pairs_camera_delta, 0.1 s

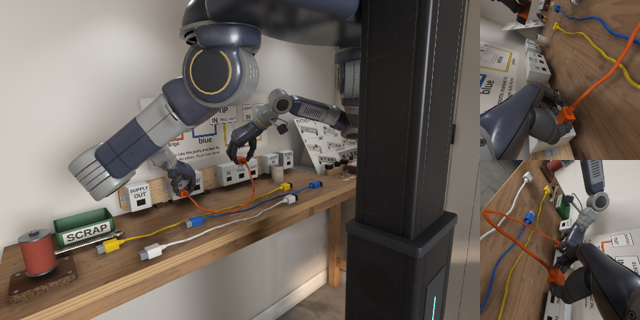R 6 -4 941, -9 77 63, -95 12 -28, 25, tips 16 26 125, 24 66 125, 7 66 125, -10 43 56, -22 42 51. L -211 112 987, -21 80 56, -82 17 -55, 22, tips 21 -28 124, 27 -66 126, 5 -64 124, -10 -43 56, -22 -42 51. Base. Camera 1250, -6 -98 -21

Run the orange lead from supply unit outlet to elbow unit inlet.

R: position x=+0 y=+0 z=+0 grip=-15 thumb thumb_x=+1 thumb_y=+13 thumb_z=-3 index index_x=-1 index_y=-7 index_z=-2 middle middle_x=-1 middle_y=-5 middle_z=-2 ring ring_x=-1 ring_y=+0 ring_z=+0 little little_x=+0 little_y=+0 little_z=+0 | L: position x=+0 y=+2 z=+1 rotation rx=-0.3 ry=-1.0 rz=-0.2 grip=-15 thumb thumb_x=+1 thumb_y=-40 thumb_z=-20 index index_x=-6 index_y=+25 index_z=-10 middle middle_x=+1 middle_y=+18 middle_z=-9 ring ring_x=+0 ring_y=+0 ring_z=+0 little little_x=+1 little_y=+1 little_z=+1 | base forward=+0 left=+0 turn_left=+0.0
